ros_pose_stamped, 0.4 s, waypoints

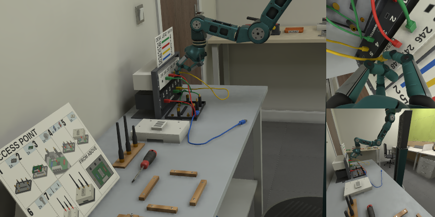R 578 226 955, 59 32 -75, 66 35 67, 23, tips 0 29 106, 13 7 149, -13 8 150. Base. Camera -857 1804 1556, 66 -67 -34, -73 -68 -8
pose: {position: {x: 0.5777, y: 0.2257, z: 0.9551}, orientation: {x: 0.483, y: 0.800, z: 0.308, w: 0.181}}
gripper: {position: 0.0226}
thumb: {thumb_x: 0.0000, thumb_y: 0.0293, thumb_z: 0.1056}
index: {index_x: 0.0126, index_y: 0.0072, index_z: 0.1494}
middle: {middle_x: -0.0130, middle_y: 0.0075, middle_z: 0.1499}
base: {forward: 0.0000, left: 0.0000, turn_left: 0.000}

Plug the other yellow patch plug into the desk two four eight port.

pose: {position: {x: 0.5814, y: 0.2325, z: 0.9551}, orientation: {x: 0.509, y: 0.783, z: 0.301, w: 0.192}}
gripper: {position: 0.0076}
thumb: {thumb_x: 0.0000, thumb_y: 0.0293, thumb_z: 0.1064}
index: {index_x: -0.0048, index_y: -0.0024, index_z: 0.1383}
middle: {middle_x: 0.0048, middle_y: -0.0024, middle_z: 0.1384}
base: {forward: 0.0001, left: 0.0000, turn_left: 0.000}
